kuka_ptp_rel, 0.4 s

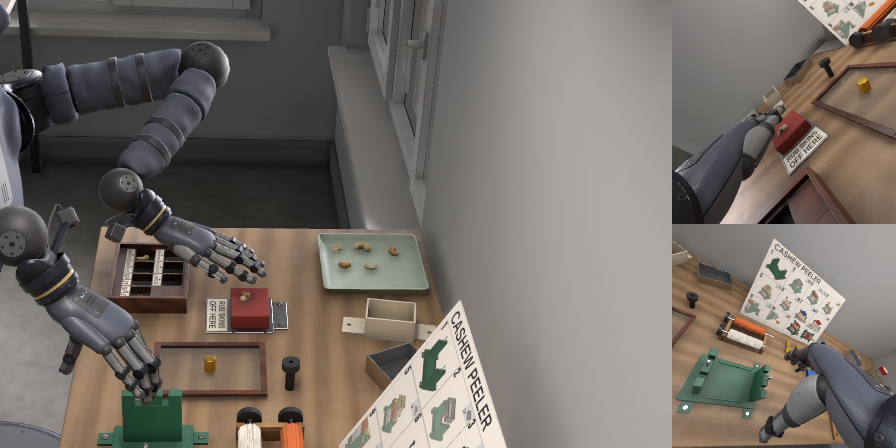R joints 63 70 -27 107 73 -96 25, 503 -403 215, 0 0 -100, 100 0 0, 96, tips 15 -12 123, 21 106 124, 4 106 125, -13 107 122, -28 104 102. L joints 103 28 -115 133 38 -89 116, 466 72 35, 24 2 -97, -97 -5 -24, 28, tips 56 -104 75, 26 -141 101, 4 -153 102, -17 -145 97, -40 -123 85. Torso joints 554. Base. Camera 988 -1451 1121, -17 85 -51, 97 23 6

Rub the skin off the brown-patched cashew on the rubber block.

R: PTP_REL {A1 -0.04, A2 0.01, A3 0.00, A4 0.11, A5 -0.02, A6 0.01, A7 0.08}
L: PTP_REL {A1 -6.04, A2 -4.20, A3 -8.00, A4 -0.22, A5 -14.35, A6 -6.49, A7 8.14}
L: GRIP(28.8)
L: SET_thumb({thumb_x 0.8, thumb_y 0.1, thumb_z 0.9})
L: SET_index({index_x 0.5, index_y -0.7, index_z -1.0})
